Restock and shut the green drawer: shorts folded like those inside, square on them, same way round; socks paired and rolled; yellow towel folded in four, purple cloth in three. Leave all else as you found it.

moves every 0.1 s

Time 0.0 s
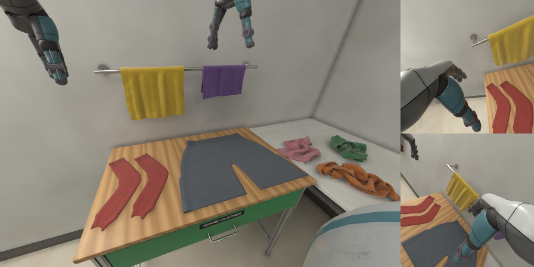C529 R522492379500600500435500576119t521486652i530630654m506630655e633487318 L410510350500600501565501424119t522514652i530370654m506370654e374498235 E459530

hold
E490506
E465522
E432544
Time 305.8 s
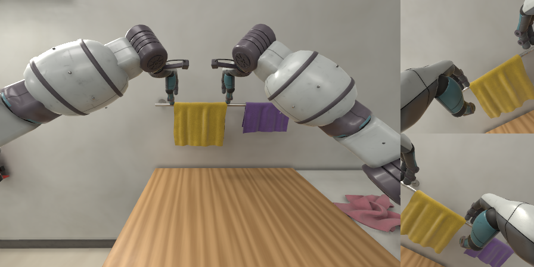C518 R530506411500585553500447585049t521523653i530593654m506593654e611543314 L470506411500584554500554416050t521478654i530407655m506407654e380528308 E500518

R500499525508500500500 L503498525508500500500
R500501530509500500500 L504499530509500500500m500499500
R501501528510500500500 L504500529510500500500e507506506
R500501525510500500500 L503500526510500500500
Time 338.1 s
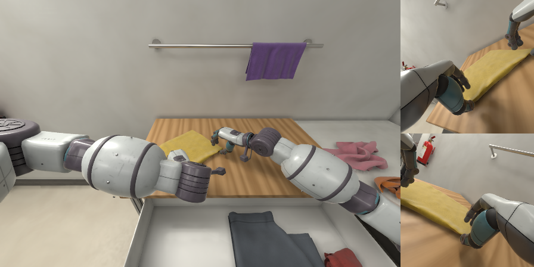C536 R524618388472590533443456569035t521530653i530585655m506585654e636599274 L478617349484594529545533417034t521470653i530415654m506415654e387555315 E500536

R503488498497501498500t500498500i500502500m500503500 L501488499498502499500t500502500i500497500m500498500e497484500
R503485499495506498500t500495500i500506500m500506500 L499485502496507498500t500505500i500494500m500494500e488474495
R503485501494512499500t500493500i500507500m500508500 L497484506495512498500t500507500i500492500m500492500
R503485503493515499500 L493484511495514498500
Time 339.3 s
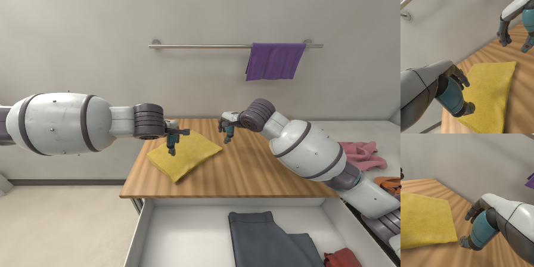C536 R530601391488598518488480597050t521523653i530593655m506593654e624596290 L471599371502599512496512401050t521477653i530407655m506407654e361535296 E500536

R501495505494515499500t500498500i500501500m500501500 L495494534496515496500t500501500m500499500e496495495
R499498504495515500500t500497500i500503500m500503500 L498497533497516496500t500504500i500497500m500497500
R498500503497515501500t500497500 L501499532497516497500
R496500502497514502500 L504500534497516497500
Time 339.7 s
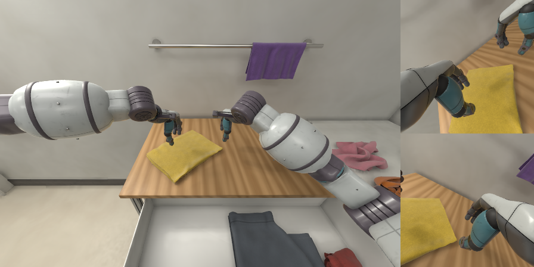C536 R530599392491599513510488599054t521521653i530596655m506596654e617597296 L471597385507600505474507404055t521479653i530405655m506404654e361533296 E500536

R495501502497514503500 L506501535497516498500e513500513
R494501503498515503500e483501511 L509502537498515498500e519500517
R492502503498515502500 L512502539498515498500e523505521
R491501503498514502500 L514503540498516497500e528509524
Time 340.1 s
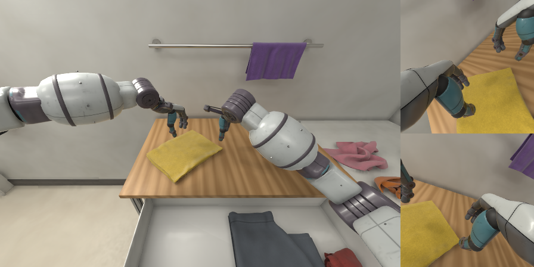C536 R528599393489599512532492594056t521520653i530596655m506596654e610598300 L474597400510599498452503412056t521480653i530404655m506404654e369533303 E500536

R489504501497514502500 L515506540497516498500
R488503502498514502500 L517505542497515498500
R487506501497514502500 L520508542497515498500
R486507501497514502500 L521509544498515498500
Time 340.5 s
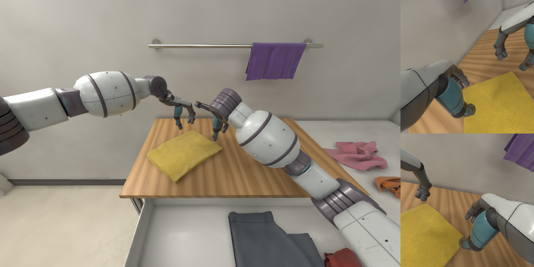C536 R523601393487599511549496587056t521520653i530596655m506596654e600600304 L481599415511599491435500424056t521480653i530404655m506404654e386541316 E500536

R486506501498513502500 L521509542498514499500e560518528
R491504500499508501500 L514507526499509499500e541509517
R497501500 L506501509501504500500
R499499499500501500500 L498499500
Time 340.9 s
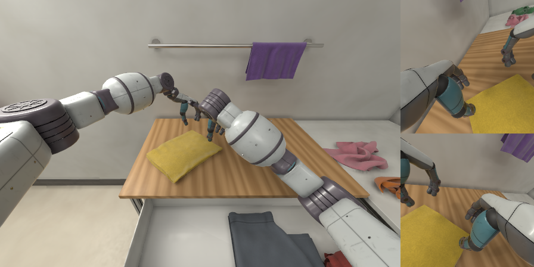C536 R519604394486599510562500579056t521520653i530596655m506596654e593601306 L488603428511598486423500436056t521480653i530404655m505404654e404547323 E500536

hold
hold
hold
hold
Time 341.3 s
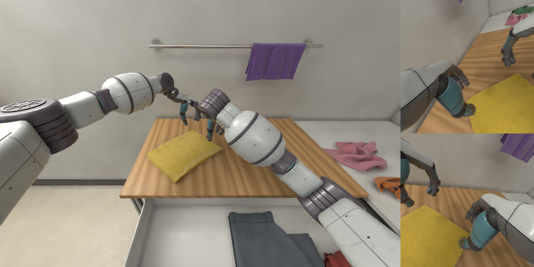C536 R519603394487599511562500578056t521520653i530596655m506596654e593602307 L487602429511599487423500436056t521480653i530404655m506404654e403547324 E500536

R501500500 L501500500
R501500499
L501500499
hold
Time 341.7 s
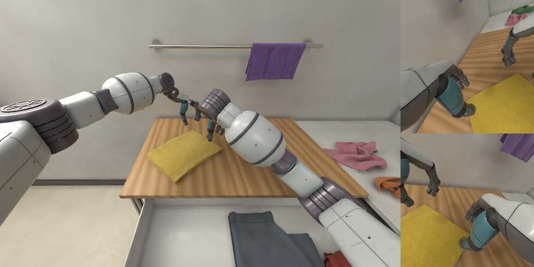C536 R519603394487599511562500578056t521520653i530596655m506596654e593602307 L488602429511599487423500436056t521480653i530404655m506404654e404547324 E500536

hold
hold
R502508502498500500500t500504500i500497500m500497500 L501508501500499502500t500496500i500503500m500503500
R504516504496501499500t500506500i500495500m500495500 L503516501500499503500t500494500i500505500m500505500
